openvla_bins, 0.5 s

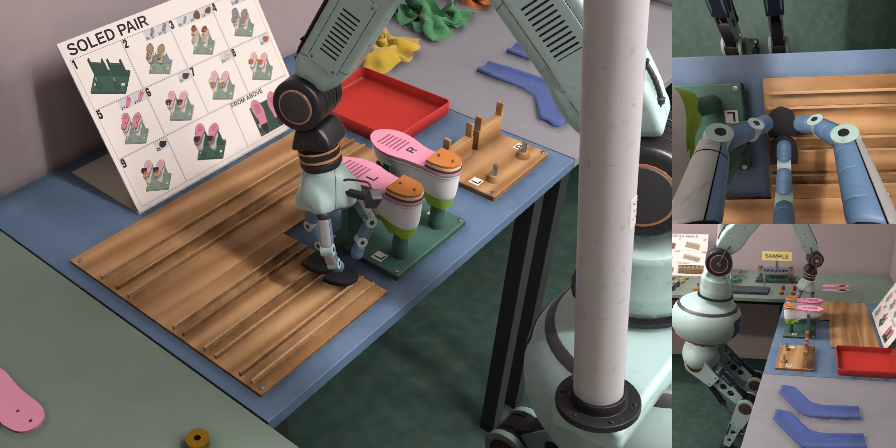R 7 46 1253, 18 86 47, -94 29 -17, 28, tips 0 -23 147, 19 11 146, -18 11 146. Base. Camera 849, 1 -79 -61

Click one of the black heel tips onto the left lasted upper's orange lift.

110 116 142 150 106 148 71 128 128 128 128 128 128 128 128 128 128 128 128
